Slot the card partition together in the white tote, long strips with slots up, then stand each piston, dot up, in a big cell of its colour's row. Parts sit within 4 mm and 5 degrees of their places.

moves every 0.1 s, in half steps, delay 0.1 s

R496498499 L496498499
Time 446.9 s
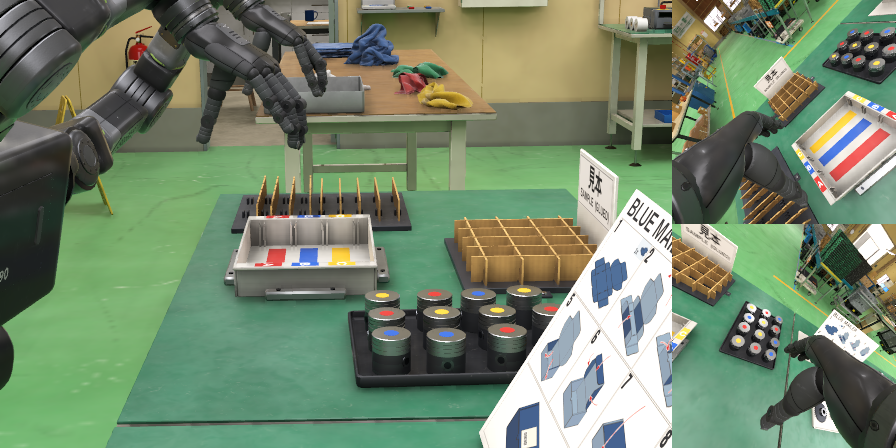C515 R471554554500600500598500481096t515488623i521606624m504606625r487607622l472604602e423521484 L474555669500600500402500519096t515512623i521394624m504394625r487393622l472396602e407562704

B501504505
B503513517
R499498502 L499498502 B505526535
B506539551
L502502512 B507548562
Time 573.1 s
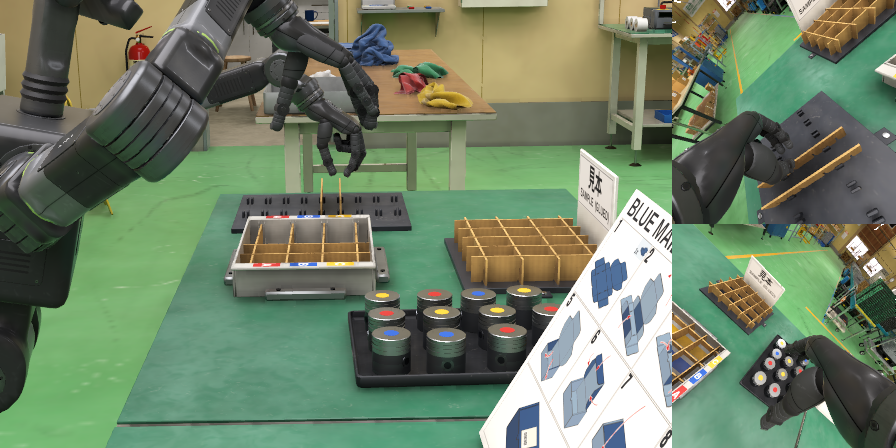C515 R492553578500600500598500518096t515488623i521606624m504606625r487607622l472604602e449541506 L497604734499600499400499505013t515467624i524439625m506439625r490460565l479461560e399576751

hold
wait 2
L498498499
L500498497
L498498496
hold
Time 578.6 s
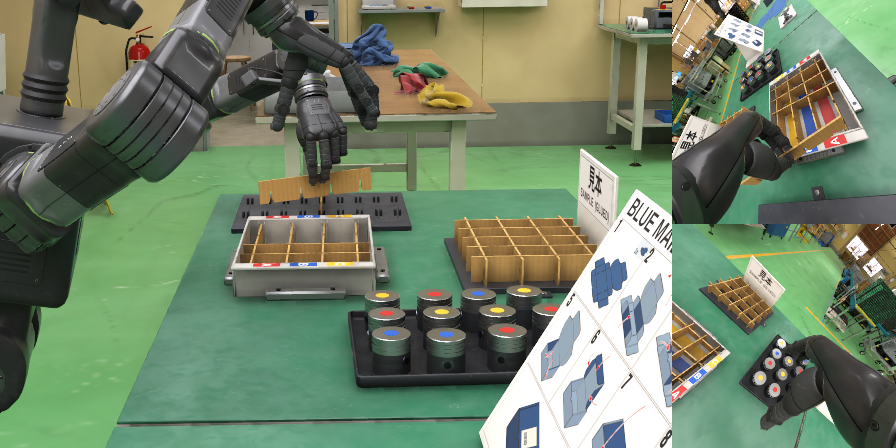C515 R492553578500600500598500518096t515488623i521606624m504606625r487607622l472604602e449541506 L486595681504600501480500598000t516461623i522448624m504448622r490460565l479461560e422576742

L487504448500536500500
L489506458500530500500
L491508468500522500500
L494510479500516500500
L496506489
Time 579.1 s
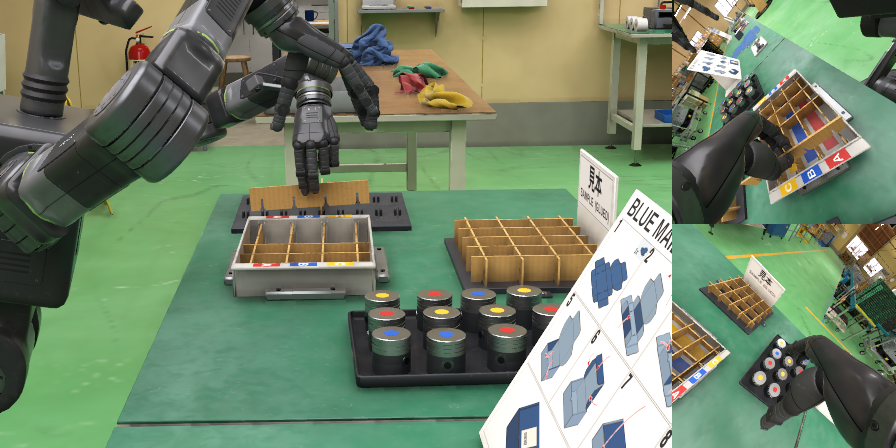C515 R492553578500600500598500518096t515488623i521606624m504606625r487607622l472604602e449541506 L484597671505600500503500600000t516461623i522448624m504448622r490460565l479461560e428578738

hold
hold
L497498500
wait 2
L497508500501496498500e493498505
L496518499501494498500e491502508
L496522499e492506506
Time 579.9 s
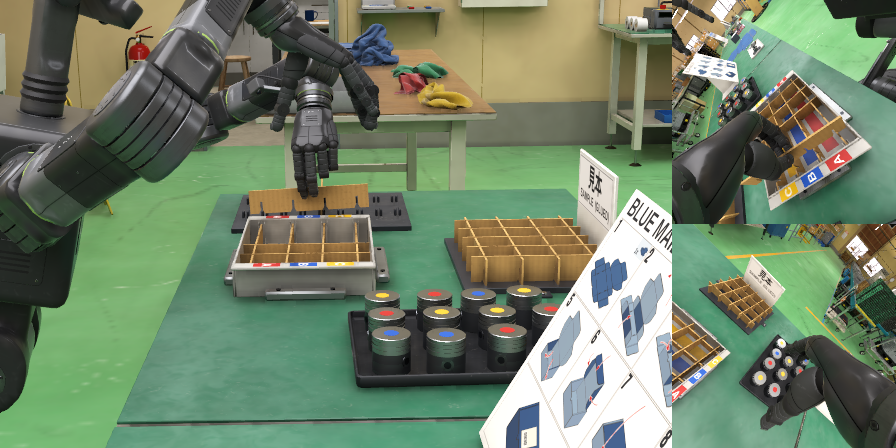C515 R492553578500600500598500518096t515488623i521606624m504606625r487607622l472604602e448541506 L483599670505600501504499600000t516461623i522448624m504448622r490460565l479461560e428578738

L497518500
L497510500
L494508500
L494506500500500503500
L496506499
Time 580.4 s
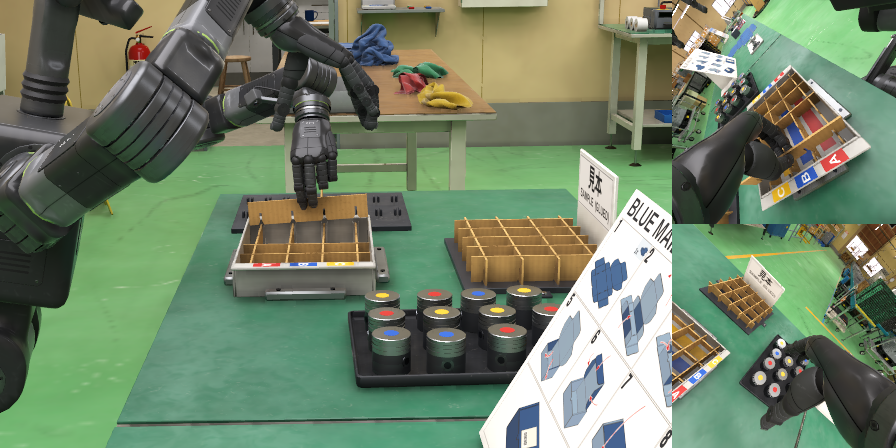C515 R492553578500600500598500518096t515488623i521606624m504606625r487607622l472604602e449541506 L483603670505600501503499600000t516461623i522448624m504448622r490460565l479461560e427580738

L498504499500500503500
L498506499500500503500
L497506500499500504500
L500510500499500504500
L500514500500500503500
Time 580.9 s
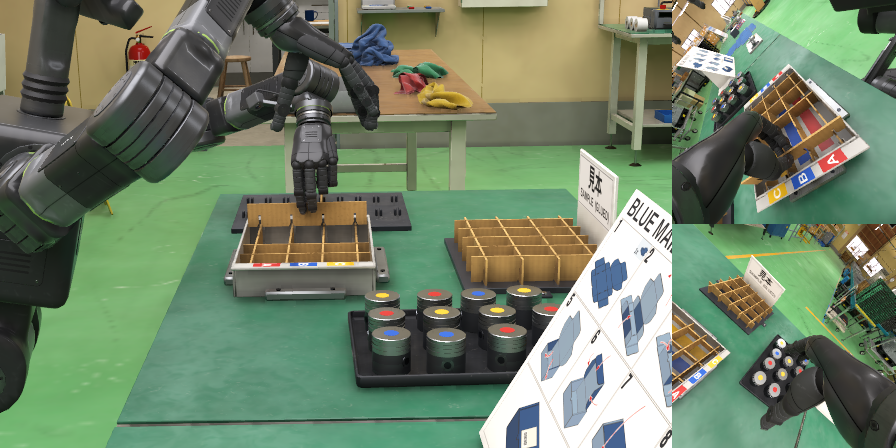C515 R492553578500600500598500518096t515488623i521606624m504606625r487607622l472604602e449541506 L483605670502600500503499600000t515461623i522448624m504448622r490460565l479461560e428581738

L500518500500500503500
L500520500502500501500
L500522500504500501500
L498522499513500501500
L498522496521500500500
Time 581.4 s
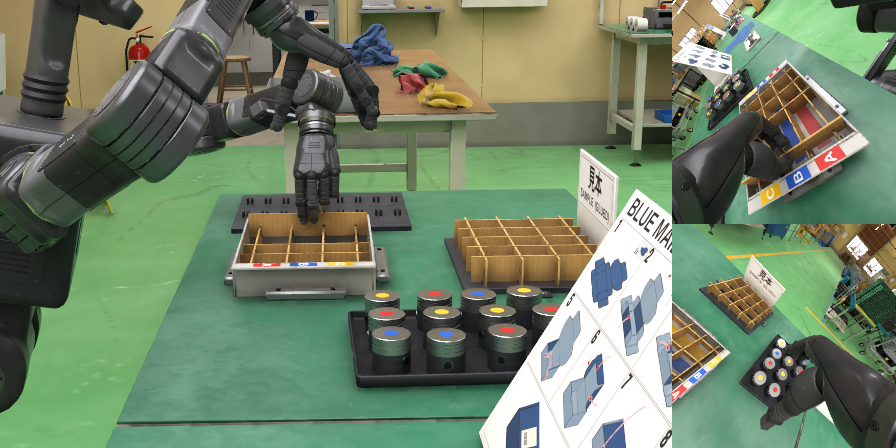C515 R492553578500600500598500518096t515488623i521606624m504606625r487607622l472604602e449541506 L483610670500600502503498600000t515461623i522448624m504448622r490460565l479461560e428582737

L498518493524500500500
L498514493523500499500
L498508499514500499500
hold
Lt499496501i499500501m500500503
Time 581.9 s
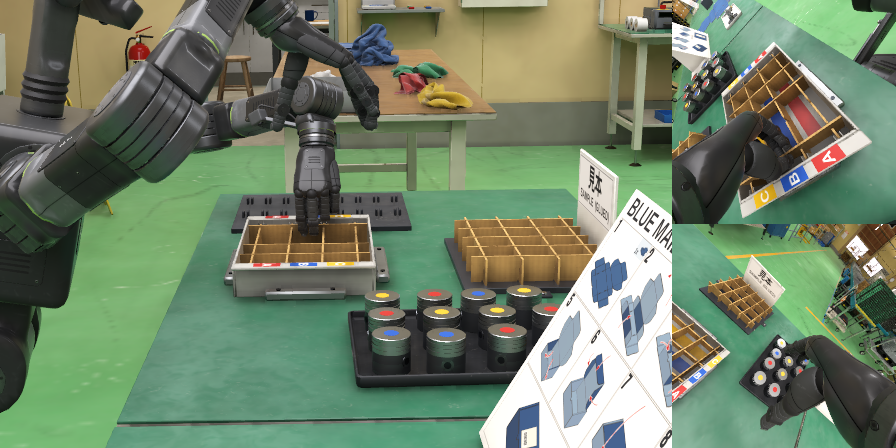C515 R492553578500600500598500518096t515488623i521606624m504606625r487607622l472604602e449541506 L483614670500598519503481598000t515461624i522448624m504448622r490460565l479461560e432581735

Lt499494500i498501501m499501502
Lt500491500m499502502
Lt501489497i498504499
Lt501487496i500505498m500503499
Lt501489496i501503499
